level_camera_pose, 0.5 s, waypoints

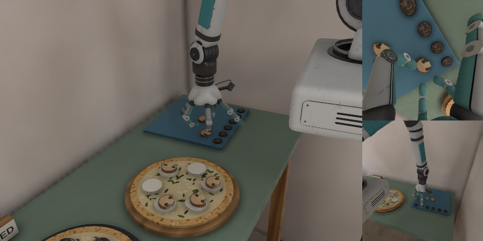R 56 526 947, 0 100 -1, -50 -1 -87, 48, tips 0 -32 133, 112 -36 129, 19 26 133, -19 26 132, -108 -35 134. Base. Camera 574, -2 47 88, 100 5 0
R514631487500600499450499413048t500500500i500500500m500500500r500500500l500500500 B500500500

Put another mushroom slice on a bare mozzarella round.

R514641487500600500450500413048t500501499r501499500l497499497
